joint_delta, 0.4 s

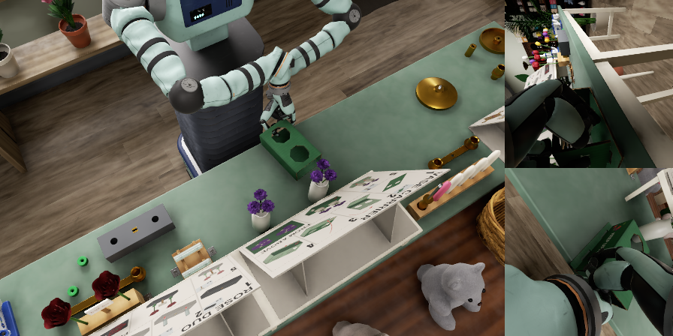R joints 82 14 -86 97 92 -104 125, 352 69 917, -32 -18 -93, 93 11 -34, 0, tips 27 66 79, 24 92 102, 4 34 54. L joints 39 43 -78 120 0 -58 32, 392 39 873, 74 6 -67, -17 98 -9, 0, tips 18 -37 68, 16 -33 101, 5 -37 63. Torso joints 316. Base. Camera 969 -357 1962, -42 22 -88, 50 87 -2

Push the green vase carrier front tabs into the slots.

R502490499491501499502500t500499501i499500500m500500499 L503503498494502514500500t501499501i500502499m500500500 B500500500
